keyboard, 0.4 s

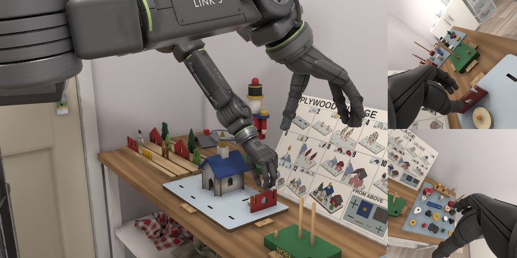R 176 163 602, 0 100 0, 98 0 21, 81, tips 13 -10 103, 18 89 104, 3 90 105, -11 90 102, -24 88 86. L 163 435 1007, 15 99 0, -53 8 85, 20, tips 13 -23 105, 20 -55 105, 6 -55 105, -8 -34 55, -18 -33 48. Base. Camera 1280, -1 27 96, 100 4 0

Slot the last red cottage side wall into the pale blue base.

L> a49 r54 w28 i3 q6 x1 little 1 0 2
